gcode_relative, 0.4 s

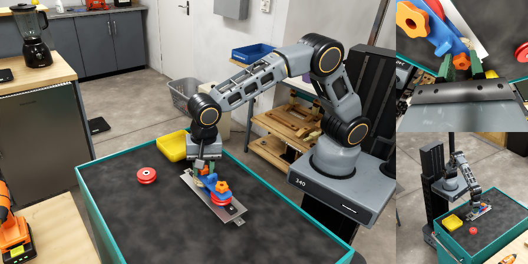R 523 -200 70, 0 0 -100, 77 -64 0, 32. Base. Camera 975 249 598, -59 -61 -54, -72 69 0

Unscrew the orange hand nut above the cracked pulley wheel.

G91 G1 X0.0 Y-0.1 Z0.3 A-0.2 B0.1 C47.8 S0.3
